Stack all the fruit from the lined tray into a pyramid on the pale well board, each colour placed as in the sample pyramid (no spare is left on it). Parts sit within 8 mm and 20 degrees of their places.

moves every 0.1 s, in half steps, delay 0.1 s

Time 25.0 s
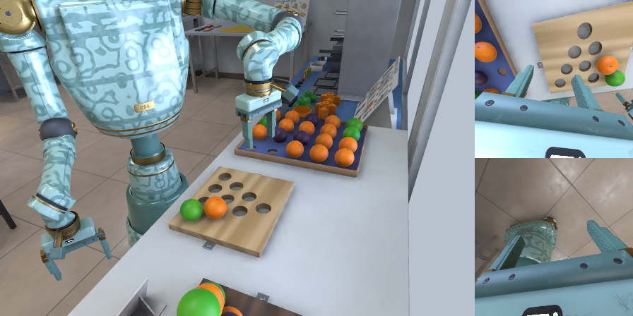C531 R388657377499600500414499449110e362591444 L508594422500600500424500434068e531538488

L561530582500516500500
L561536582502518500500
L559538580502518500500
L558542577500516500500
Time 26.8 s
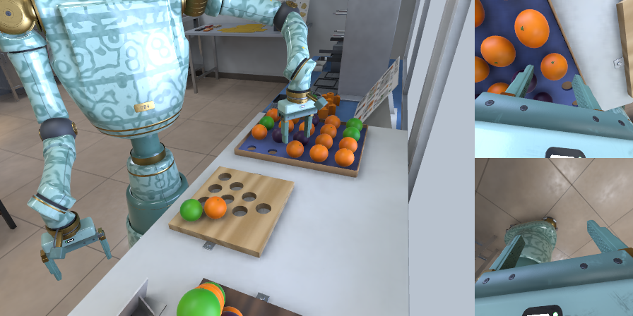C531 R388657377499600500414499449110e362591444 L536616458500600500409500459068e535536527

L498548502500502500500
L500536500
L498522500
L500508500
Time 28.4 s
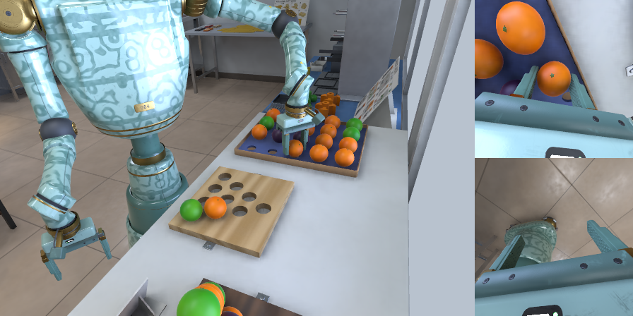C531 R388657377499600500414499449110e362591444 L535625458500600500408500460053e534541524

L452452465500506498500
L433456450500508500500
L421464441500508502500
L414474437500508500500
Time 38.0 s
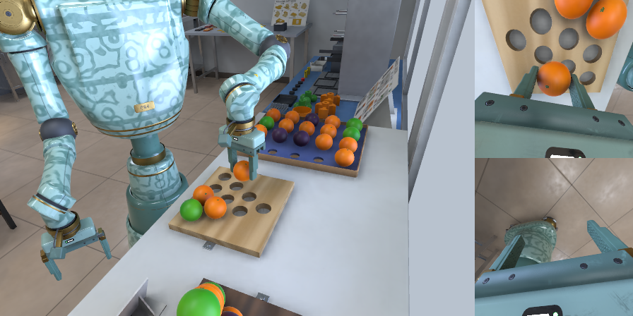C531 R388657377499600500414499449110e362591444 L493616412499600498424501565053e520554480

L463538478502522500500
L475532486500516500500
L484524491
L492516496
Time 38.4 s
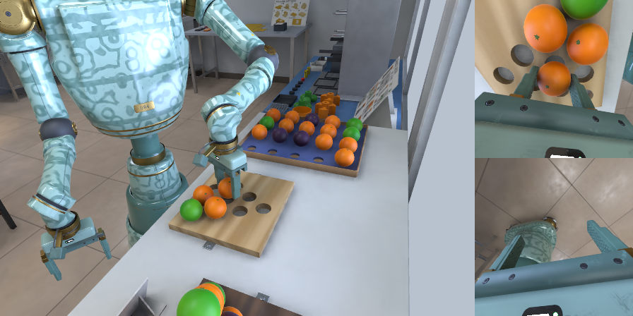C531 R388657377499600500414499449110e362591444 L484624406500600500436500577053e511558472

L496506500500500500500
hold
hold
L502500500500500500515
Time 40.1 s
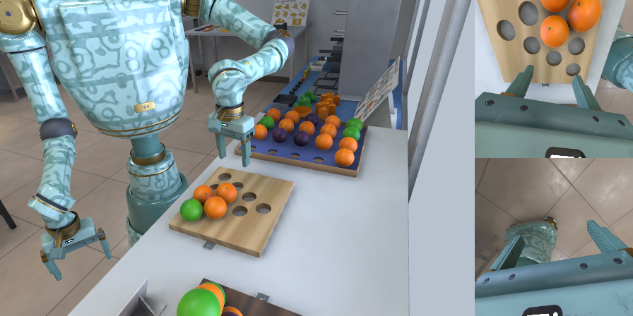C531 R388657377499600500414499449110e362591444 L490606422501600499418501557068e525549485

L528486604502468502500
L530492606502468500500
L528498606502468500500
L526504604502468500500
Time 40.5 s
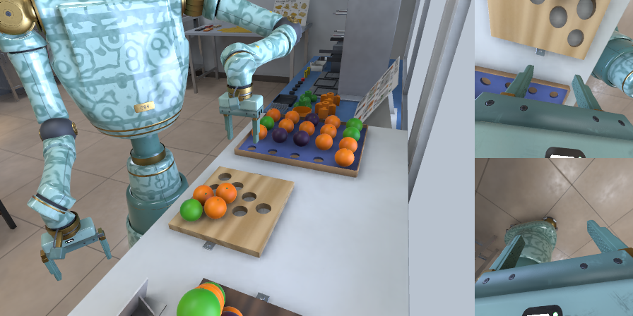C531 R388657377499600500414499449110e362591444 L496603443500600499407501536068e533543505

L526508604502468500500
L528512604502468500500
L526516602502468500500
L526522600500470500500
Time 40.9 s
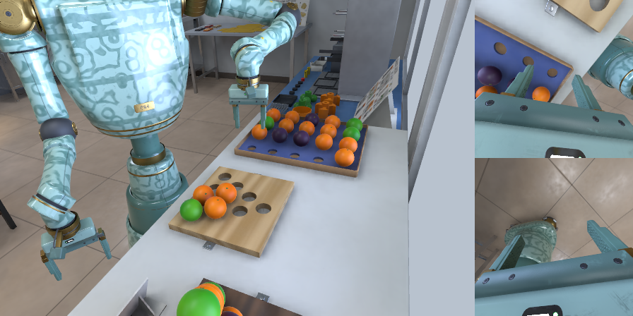C531 R388657377499600500414499449110e362591444 L503605467500600500401500511068e535532532

L524526598500470500500
L521526587500470500500
L518526571502472502500
L513524549502478500500
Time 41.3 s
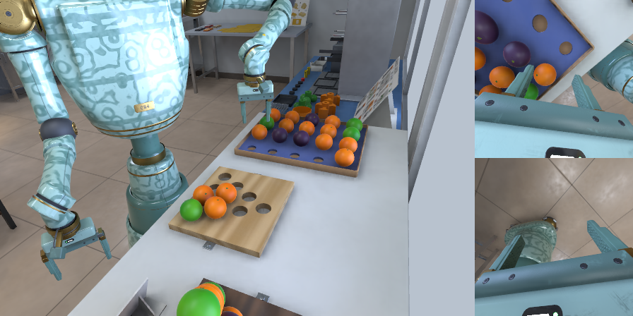C531 R388657377499600500414499449110e362591444 L507611486500600499401500489068e532521546

L510518531500484500500
L503510516
hold
L500500500
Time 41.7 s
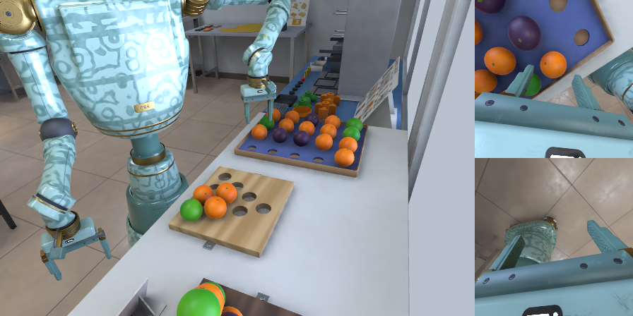C531 R388657377499600500414499449110e362591444 L509614492500600500402500479068e531519548

hold
hold
hold
L500520500
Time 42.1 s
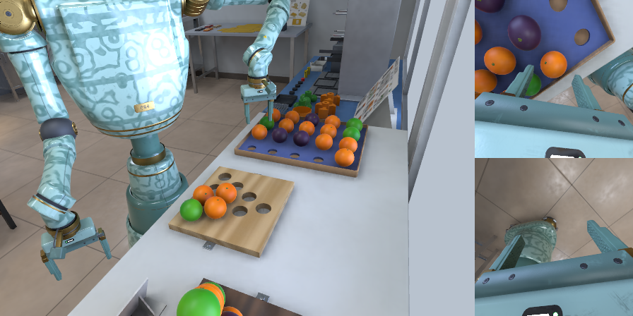C531 R388657377499600500414499449110e362591444 L509614492500600500402500479068e531519548

L500540498
L502550498
L502548500
L500538502
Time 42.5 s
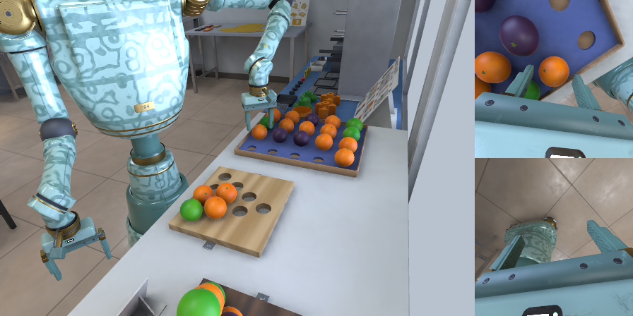C531 R388657377499600500414499449110e362591444 L510622491500600500402500479068e532524546

L498522500
L500508500
L500502500
hold
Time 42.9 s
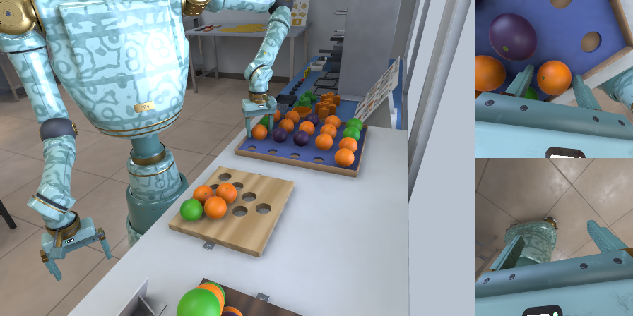C531 R388657377499600500414499449110e362591444 L510627492500600500402500479068e532527544

L498500500500500500483
hold
hold
hold
L500498500
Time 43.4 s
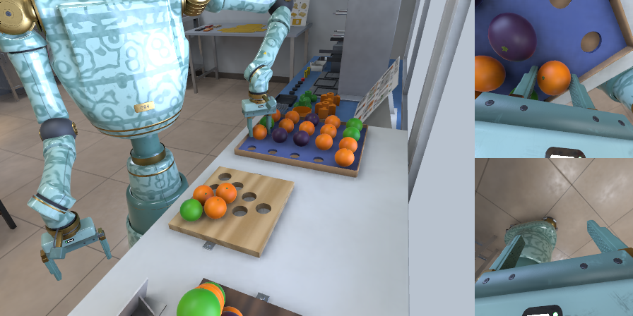C531 R388657377499600500414499449110e362591444 L510627492500600500402500479053e532527544

L500498500500500500497
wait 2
L500482498500496500500
L499462490500492500500
L498446474500488500500
L495438456500484500500
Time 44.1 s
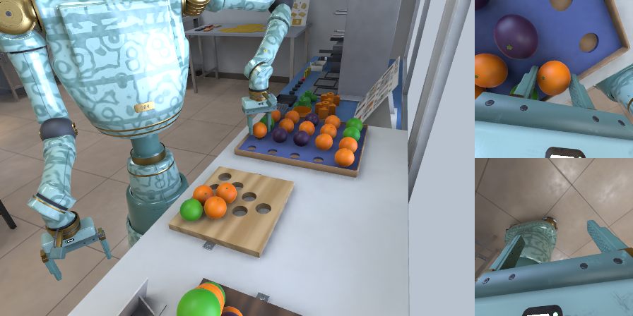C531 R388657377499600500414499449110e362591444 L510623491500600500403500477053e532526545

L492440431500480500500
L489446413500478500500
L488456403500478500500
L486466397500478500500
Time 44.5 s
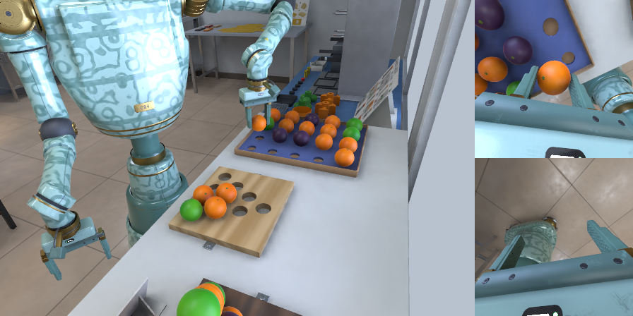C531 R388657377499600500414499449110e362591444 L508609475500600500408500462053e534531536

L484476395500478500500
L484482395500478498500
L484488393500478498500
L484492393500478500500
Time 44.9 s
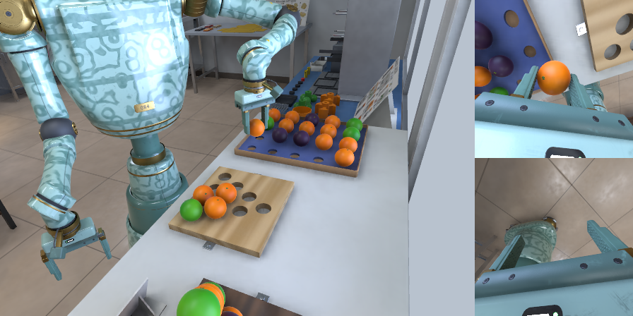C531 R388657377499600500414499449110e362591444 L505605456500600500414500449053e535539520

L484498395500478500500
L484502395498478500500
L482508395498478498500
L482512395498478498500
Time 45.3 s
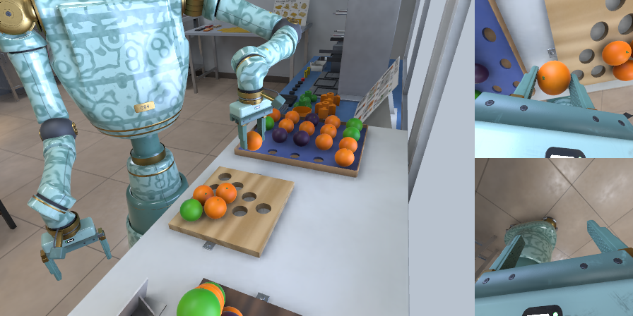C531 R388657377499600500414499449110e362591444 L502604433500600501424500436053e532545499

L482520395498478500500
L480526397498478500500
L480536403498478500500
L479546411498478498500
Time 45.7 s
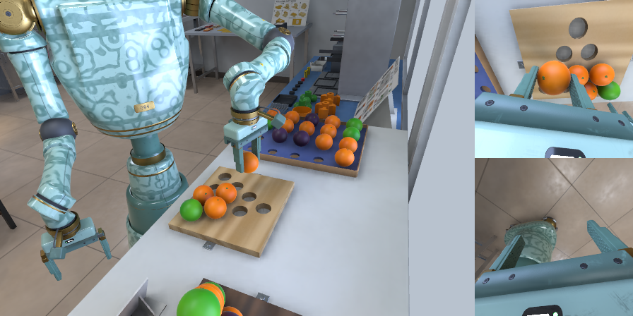C531 R388657377499600500414499449110e362591444 L498608411500600501435501424053e522548478

L480554429498478498500
L483554449498480500500
L488550471496486500500
L491542485496490500500
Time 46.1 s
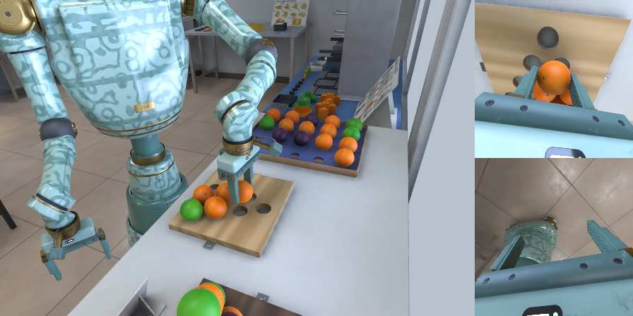C531 R388657377499600500414499449110e362591444 L493619395500600501448501415053e509552464

L496532496
L498520502
L500510502
hold
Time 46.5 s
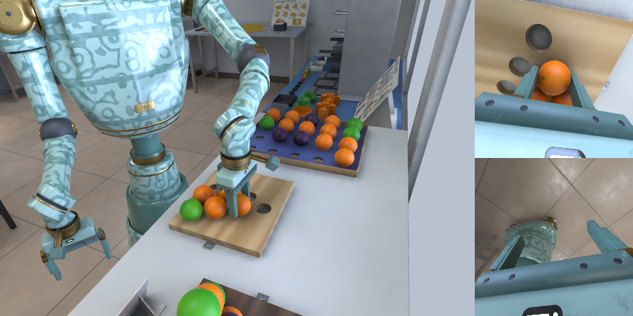C531 R388657377499600500414499449110e362591444 L492626393500600500452500412053e504555463

hold
hold
L500498502500498500515
hold
hold
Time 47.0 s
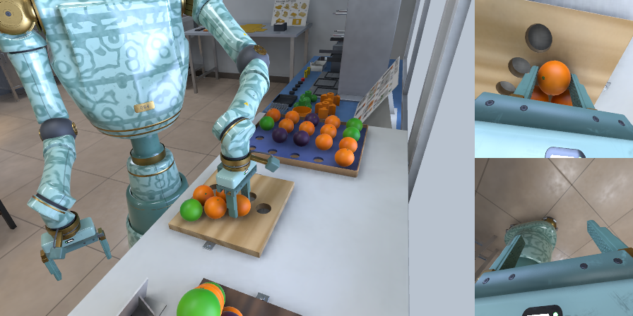C531 R388657377499600500414499449110e362591444 L492626393500600500452500412055e504555463

L500500500
L502490498500504498500
L506470496498508498500
L516448499496512498500
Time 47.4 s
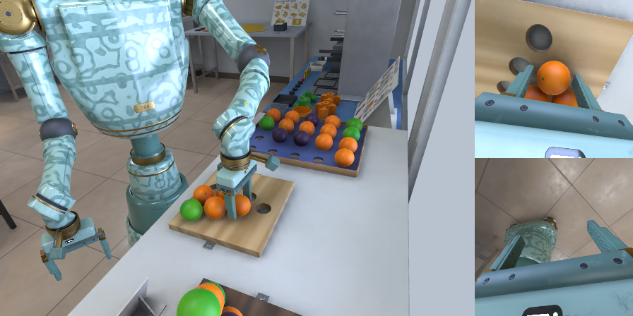C531 R388657377499600500414499449110e362591444 L492624393501600500451500413068e505555463

L526432504494518498500
L545430519494524496500
L566438536494526496500
L581454553494528496500
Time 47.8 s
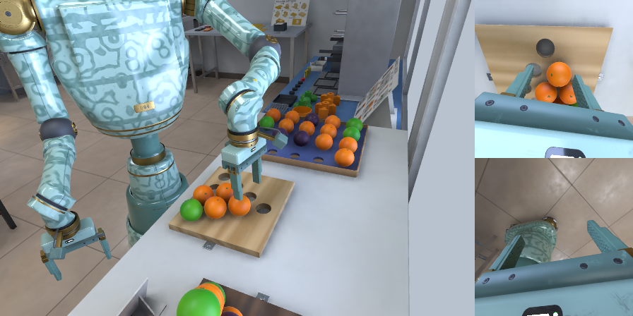C531 R388657377499600500414499449110e362591444 L499611395503600495439498421068e513550467

L589468561492530496500
L590480565492530496500
L590488567494528496500
L588494567494528496500
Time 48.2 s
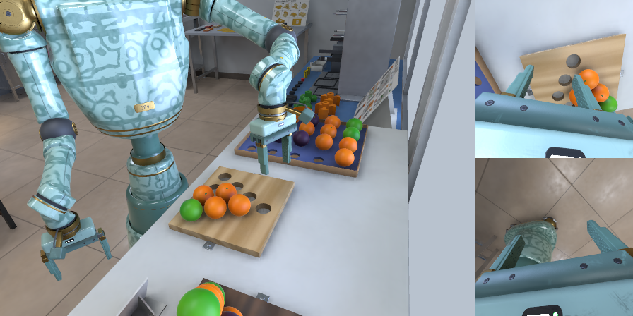C531 R388657377499600500414499449110e362591444 L520604410505599488422496438068e528546488

L588500567492528496500
L590502567492528496500
L588506567492528496500
L588510567492528496500
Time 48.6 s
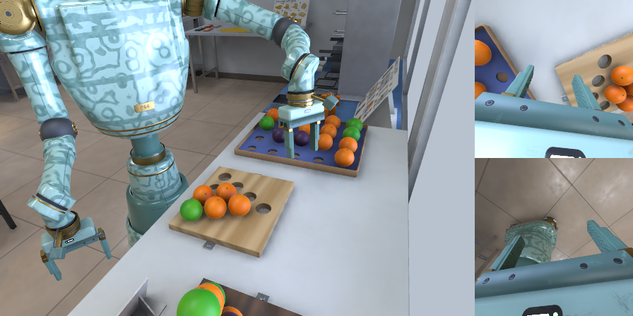C531 R388657377499600500414499449110e362591444 L537605422505598482412496453068e533544502

L588514567492530494500
L588518565492530494500
L586522563492528496500
L581524557492528496500
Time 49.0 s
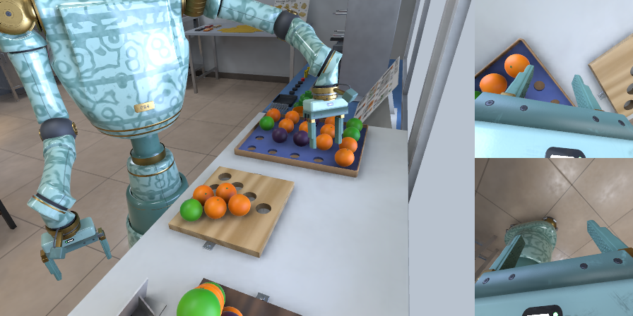C531 R388657377499600500414499449110e362591444 L555608436504597475404497473068e535541517

L569526548492528494500
L554524533494524494500
L539522522496518496500
L521516511498510498500
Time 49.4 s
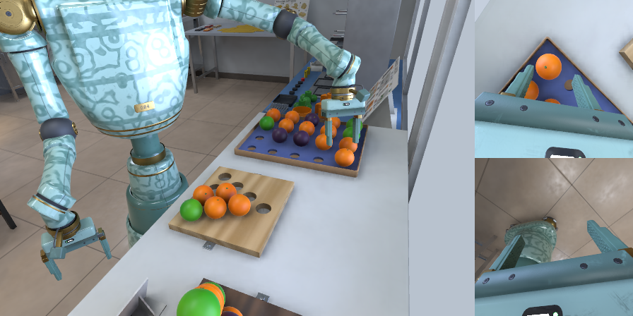C531 R388657377499600500414499449110e362591444 L569613445502595470400500491068e534541522

hold
hold
hold
hold
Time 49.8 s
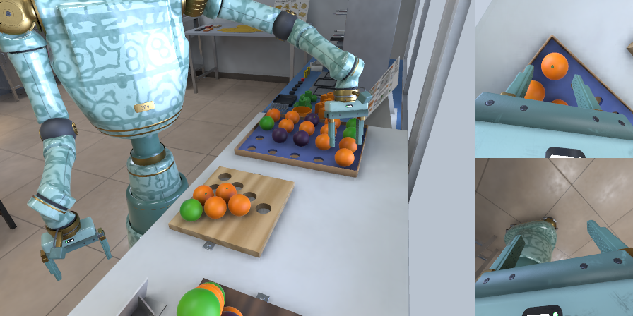C531 R388657377499600500414499449110e362591444 L571615446502595469400500494068e534542522

L498518494
L499538486
L497548484
L499546484
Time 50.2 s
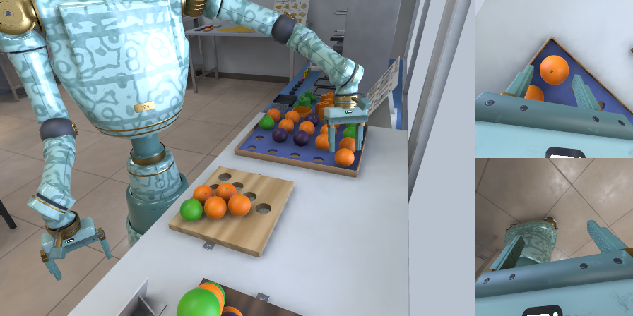C531 R388657377499600500414499449110e362591444 L571620444502595469400500494068e533544519

L499534490
L500520494
L500508498
hold
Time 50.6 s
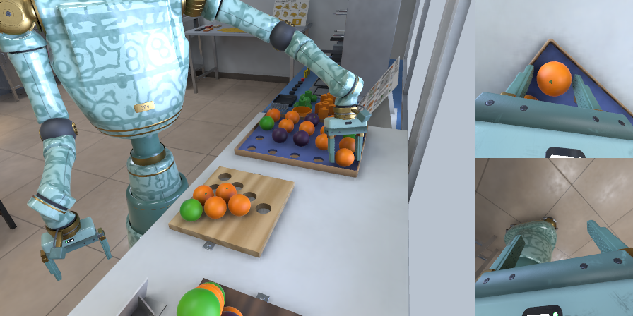C531 R388657377499600500414499449110e362591444 L571626442502595469400500494068e531548515

hold
L500500500500502500483
hold
hold
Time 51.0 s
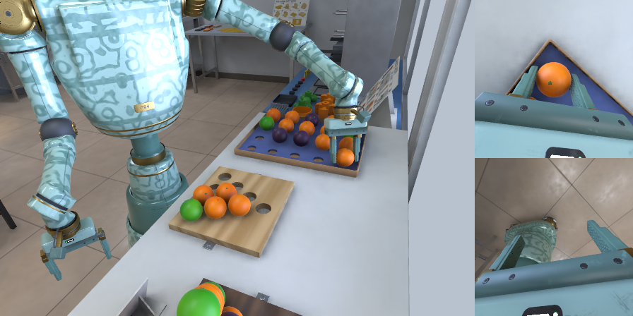C531 R388657377499600500414499449110e362591444 L571627442502595469400500495054e531549514

hold
hold
hold
L496482500500504498500
L488466495502508498500e511476511
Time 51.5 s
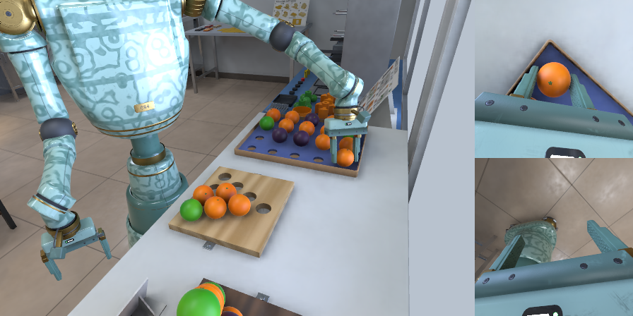C531 R388657377499600500414499449110e362591444 L571627442502595469400500495053e531549514

L469454488506516498500
L449450477508522498500
L430454468508528496500
L416464461508530496500
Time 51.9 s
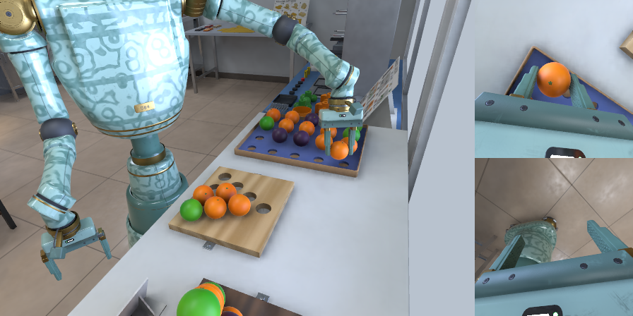C531 R388657377499600500414499449110e362591444 L563617438500596473400502508053e533544516

L408472457508530496500
L406480456510530497500
L406488456510530497500
L406494456510530497500
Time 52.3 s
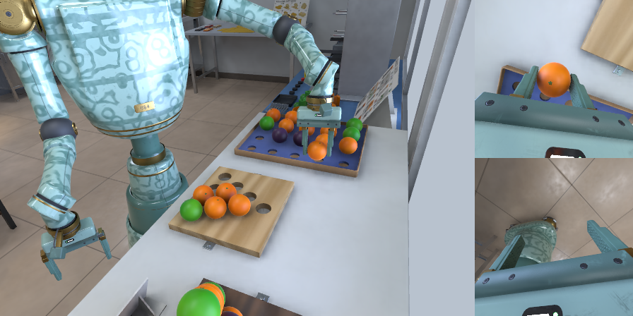C531 R388657377499600500414499449110e362591444 L544612429498598480405504530053e534544511

L404498456510530497500
L406502456508530496500
L406508456508530496500
L408512457510530497500
